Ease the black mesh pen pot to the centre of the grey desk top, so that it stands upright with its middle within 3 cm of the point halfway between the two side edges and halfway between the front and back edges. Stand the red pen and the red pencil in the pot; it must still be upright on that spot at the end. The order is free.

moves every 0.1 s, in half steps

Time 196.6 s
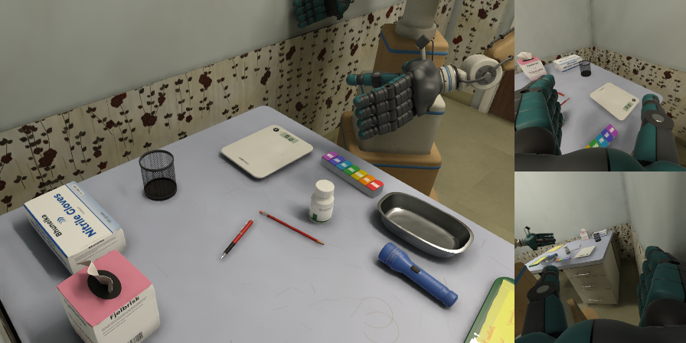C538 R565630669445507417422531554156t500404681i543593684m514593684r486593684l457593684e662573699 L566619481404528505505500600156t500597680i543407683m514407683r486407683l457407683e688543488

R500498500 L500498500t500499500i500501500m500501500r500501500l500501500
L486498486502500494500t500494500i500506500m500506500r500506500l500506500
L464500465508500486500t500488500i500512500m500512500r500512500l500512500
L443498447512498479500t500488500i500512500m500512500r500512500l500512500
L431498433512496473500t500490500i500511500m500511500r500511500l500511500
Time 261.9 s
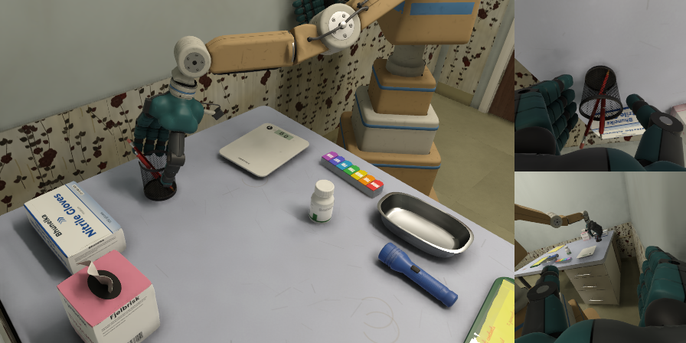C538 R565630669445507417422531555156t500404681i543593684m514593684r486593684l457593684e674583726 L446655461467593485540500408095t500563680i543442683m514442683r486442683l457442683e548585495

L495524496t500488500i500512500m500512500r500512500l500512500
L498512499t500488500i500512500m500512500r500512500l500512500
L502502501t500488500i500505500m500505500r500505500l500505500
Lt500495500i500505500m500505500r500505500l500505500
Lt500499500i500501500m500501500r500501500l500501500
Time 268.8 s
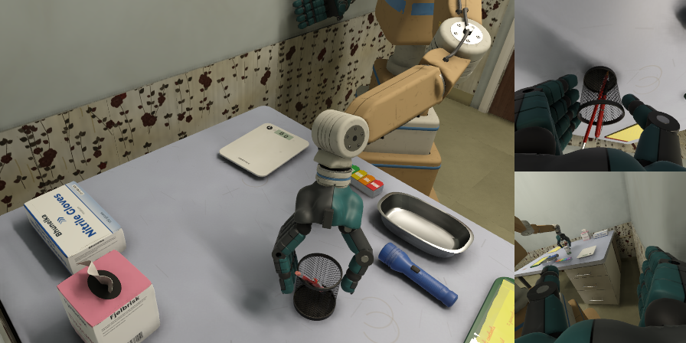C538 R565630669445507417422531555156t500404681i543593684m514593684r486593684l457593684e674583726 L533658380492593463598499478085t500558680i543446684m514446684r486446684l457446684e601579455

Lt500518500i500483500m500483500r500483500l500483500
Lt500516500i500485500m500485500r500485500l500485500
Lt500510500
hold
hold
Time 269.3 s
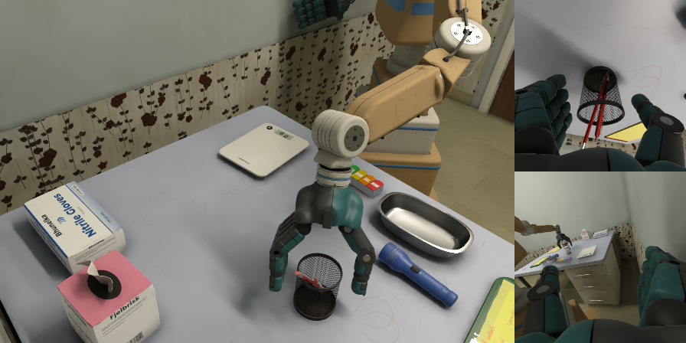C538 R565630669445507417422531555156t500404681i543593684m514593684r486593684l457593684e674583726 L533658380492593463598499478123t500575681i543427684m514427684r486427684l457427684e601579455

L503492503
L505474510
L504452517
L506434524
L508424529
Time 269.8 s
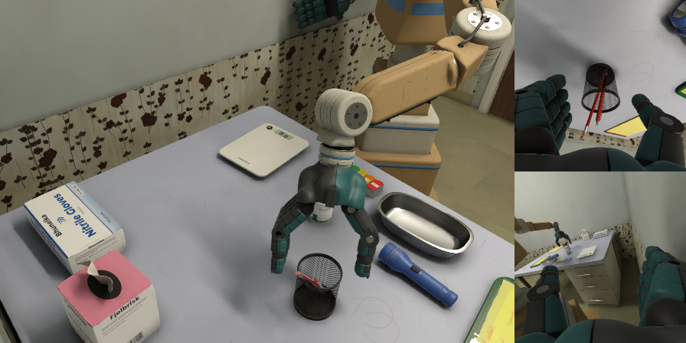C538 R565630669445507417422531554156t500404681i543593684m514593684r486593684l457593684e674583726 L534647384492592463598500478123t500576681i543427684m514427684r486427684l457427684e607573452

L508418531
L508420531502500501500
L507432528
L507446522
L504466512
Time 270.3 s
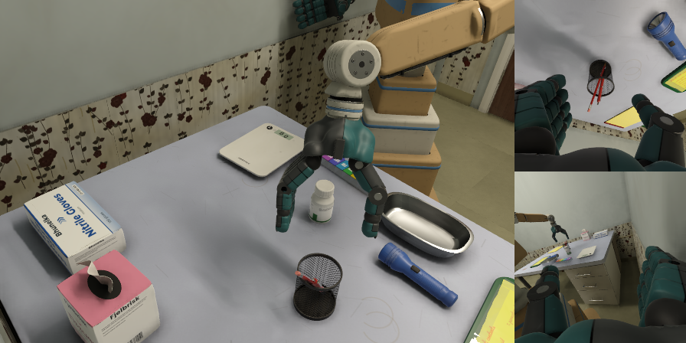C538 R565630669445507417422531555156t500404681i543593684m514593684r486593684l457593684e674583726 L535630391492592463598500478123t500576681i543427684m514427684r486427684l457427684e614552448

hold
hold
hold
hold
L503494503
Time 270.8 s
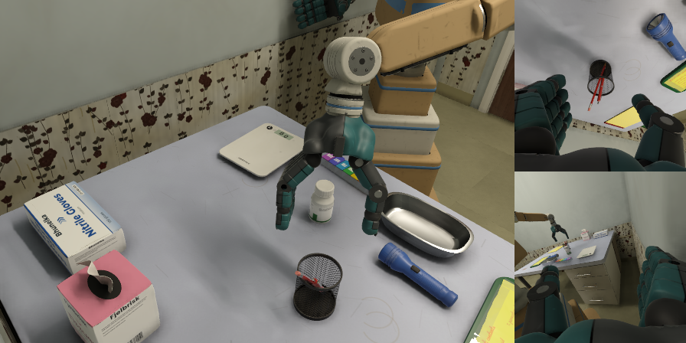C538 R565630669445507417422531555156t500404681i543593684m514593684r486593684l457593684e673583726 L535630391492593464598500478123t500576681i543427684m514427684r486427684l457427684e614550448

hold
hold
hold
hold
hold
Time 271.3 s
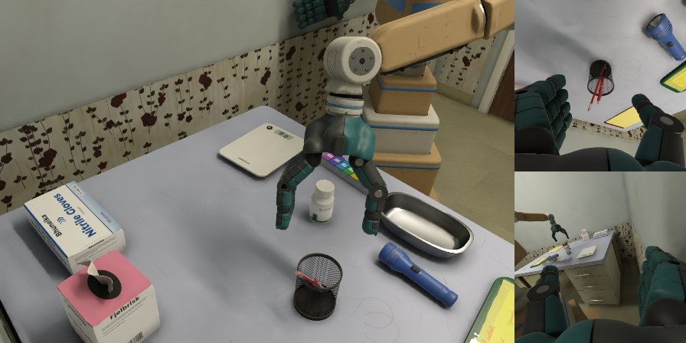C538 R565630669445507417422531555156t500404681i543593684m514593684r486593684l457593684e673583726 L535630391492593464598500478123t500576681i543427684m514427684r486427684l457427684e614550448

hold
hold
hold
hold
hold
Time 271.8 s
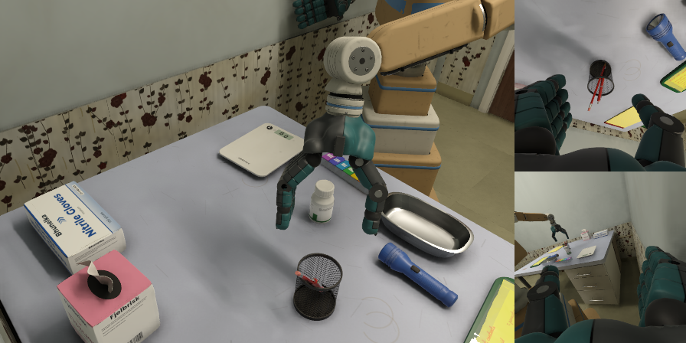C538 R565630669445507417422531555156t500404681i543593684m514593684r486593684l457593684e673583726 L535630391492593464598500478123t500576681i543427684m514427684r486427684l457427684e614550448

done
